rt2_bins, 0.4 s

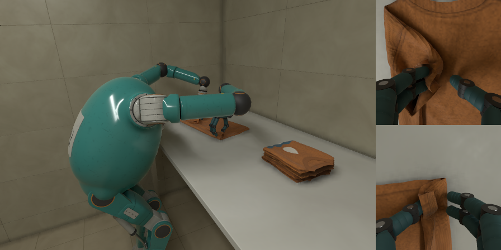R 471 -36 30, -22 -3 -97, -97 -13 22, 27, tips 0 -25 145, 12 20 146, -12 19 146. L 496 249 33, -22 -3 -98, 97 13 -22, 29, tips 0 25 145, 12 -21 146, -12 -21 146. Base. Camera -102 -993 490, 36 87 -34, 91 -40 -5

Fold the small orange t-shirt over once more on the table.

0 131 128 128 127 118 128 164 128 130 128 128 130 128 128 132 128 132 128 128 129 116 128 153 128 128 128 128 125 128 128 125 128 128 128 128
